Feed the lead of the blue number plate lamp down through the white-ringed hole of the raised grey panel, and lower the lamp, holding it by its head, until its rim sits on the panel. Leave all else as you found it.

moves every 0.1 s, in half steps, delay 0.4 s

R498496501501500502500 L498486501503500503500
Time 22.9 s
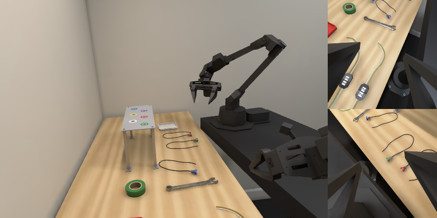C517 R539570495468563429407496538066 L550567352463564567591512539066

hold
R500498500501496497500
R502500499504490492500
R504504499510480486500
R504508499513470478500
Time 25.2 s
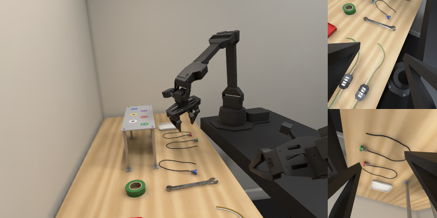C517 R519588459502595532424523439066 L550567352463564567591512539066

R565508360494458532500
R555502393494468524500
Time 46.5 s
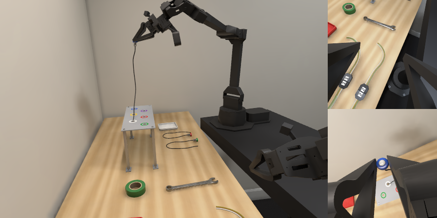C517 R473501464419558498504509599017 L550567352463564567591512539066

R497520484
R495518485
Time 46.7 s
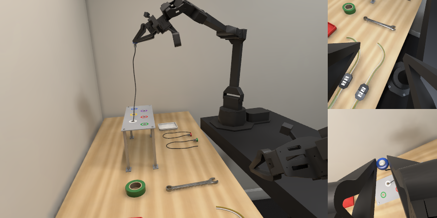C517 R473502463419558498504509599017 L550567352463564567591512539066

R495514487
R497508491
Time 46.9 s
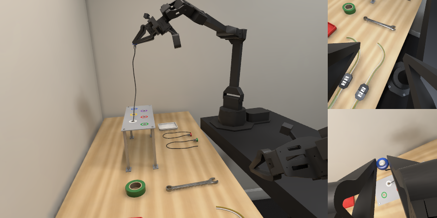C517 R473503462419558498505510599017 L550567352463564567591512539066

hold
R499498498
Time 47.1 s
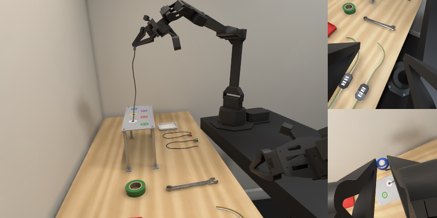C517 R473505461419558498505510599017 L550567352463564567591512539066

hold
hold
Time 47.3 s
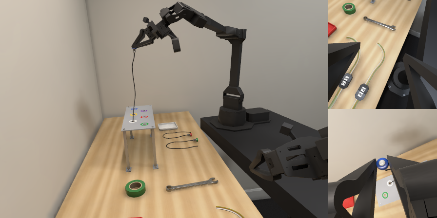C517 R473506460419558498505510599017 L550567352463564567591512539066

R499500496
R495508493
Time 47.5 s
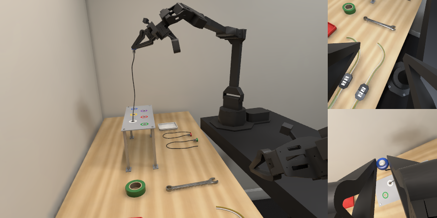C517 R472507460419558498505510599017 L550567352463564567591512539066

R491526486
R488544479
R486560473
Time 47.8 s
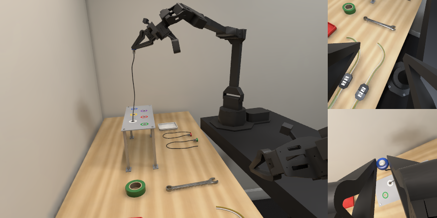C517 R472507460419558498504510599017 L550567352463564567591512539066

R487572471501496502500
R487576471504494501500
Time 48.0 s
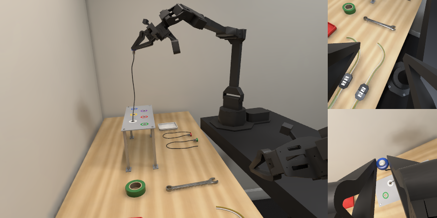C517 R472508459419558498505510599017 L550567352463564567591512539066

R487578471506492500500
R486578473506492500500
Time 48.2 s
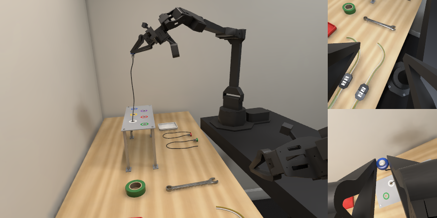C517 R471512458419558498505510599017 L550567352463564567591512539066

R487578477506492500500
R491580480506494500500
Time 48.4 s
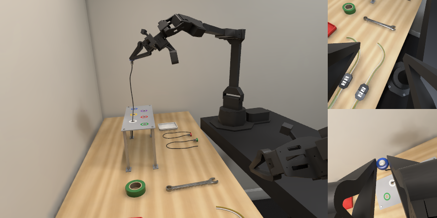C517 R470518455419558498504510599017 L550567352463564567591512539066

R495580485506494500500
R495582491506494500500
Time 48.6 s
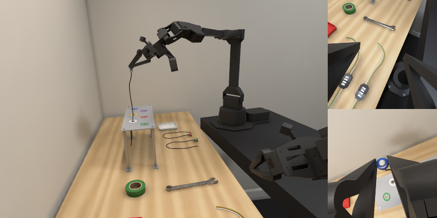C517 R469525453419559497503508600017 L550567352463564567591512539066

R495582498506494500500
R496582499506494500500
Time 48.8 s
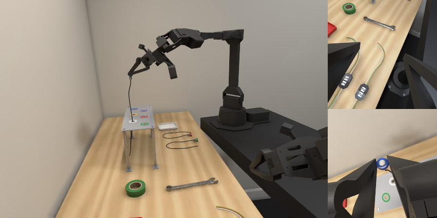C517 R468531452420559497501506600017 L550567352463564567591512539066

R494580502
R494574502503496501500
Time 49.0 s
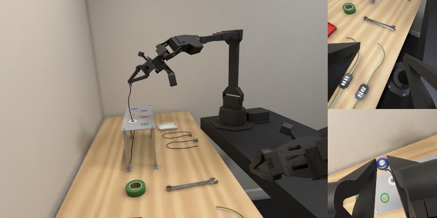C517 R467538451420560497500505600017 L550567352463564567591512539066

R495564504
R497548503
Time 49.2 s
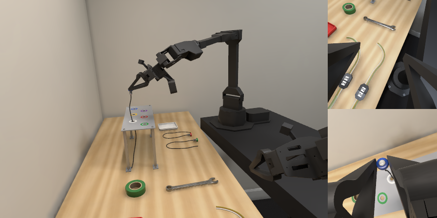C517 R467545450420560497499503600017 L550567352463564567591512539066

R499532503
R498516501
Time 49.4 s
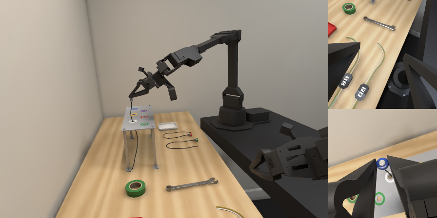C517 R467552450421561497498502600017 L550567352463564567591512539066

R498506501
hold
